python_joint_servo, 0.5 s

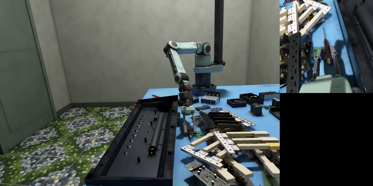R joints 44 79 46 84 7 -16 126, 572 -106 20, 76 6 -64, 8 -100 0, 24. Camera 1275 -125 391, -93 -23 -28, -21 97 -10
arm.servo_j([0.773, 1.385, 0.807, 1.459, 0.128, -0.273, 2.199])
arm.gripper.move(0.024)

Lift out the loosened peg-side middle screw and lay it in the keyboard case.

arm.servo_j([0.734, 1.158, 0.801, 1.477, 0.317, -0.055, 2.150])
arm.gripper.move(0.010)
